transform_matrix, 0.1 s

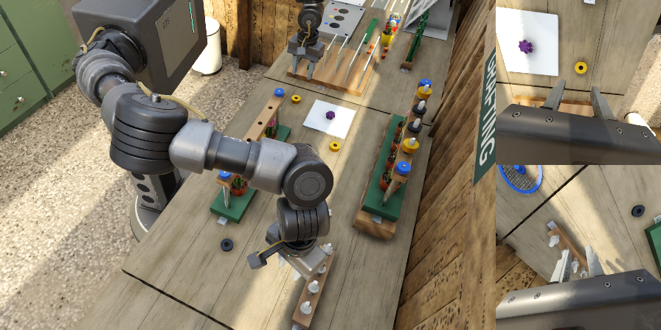R 585 -489 156, 0 0 -100, -87 49 0, 28. L 458 220 121, 0 0 -100, -97 25 0, 48. Camera 591 -782 847, -20 59 -78, 95 31 0
right matrix: -0.489 -0.872 0.004 0.585 -0.872 0.489 -0.001 -0.489 -0.001 -0.004 -1.000 0.156; gripper: 0.028
left matrix: -0.249 -0.969 -0.004 0.458 -0.969 0.249 0.000 0.220 0.001 0.004 -1.000 0.121; gripper: 0.048

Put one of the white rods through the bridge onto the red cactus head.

right matrix: -0.464 -0.886 0.005 0.599 -0.886 0.464 0.001 -0.473 -0.003 -0.004 -1.000 0.156
left matrix: -0.220 -0.975 -0.004 0.452 -0.975 0.220 0.001 0.233 0.000 0.005 -1.000 0.121
